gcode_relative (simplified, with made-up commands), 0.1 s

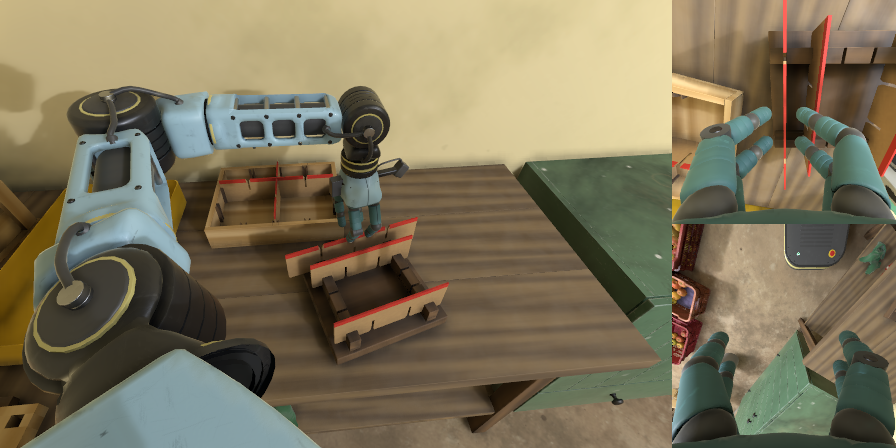R 416 -225 1122, 0 0 -100, 0 100 0, 112, tips 19 -66 131, 19 66 131, -19 66 131, -19 -66 131. L 416 363 927, 0 1 -100, -35 -94 -1, 25, tips 19 20 131, 19 -21 131, -19 -21 131, -19 21 131. Head 49 45. Camera 107 62 1364, 46 53 -71, 75 -66 0

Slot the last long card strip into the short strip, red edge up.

T2 G91 G1 X0.0 Y0.4 Z0.1 A0.0 B0.0 C0.0 S25.0
